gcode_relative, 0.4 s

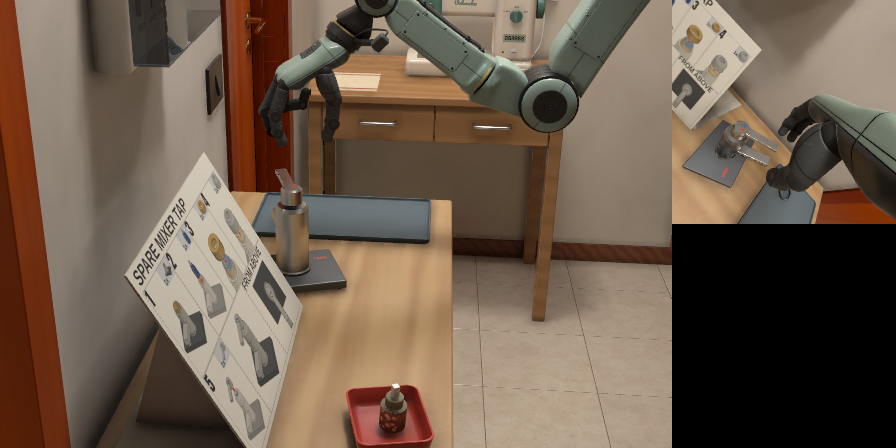R 622 270 234, 1 0 -100, 82 58 1, 60, tips 19 16 148, 31 96 150, 8 96 150, -13 48 79. Base. Camera -116 1730 790, 38 -83 -41, -91 -42 0

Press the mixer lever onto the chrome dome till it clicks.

G91 G1 X13.8 Y-63.3 Z4.0 A0.0 B0.0 C0.0 S59.7
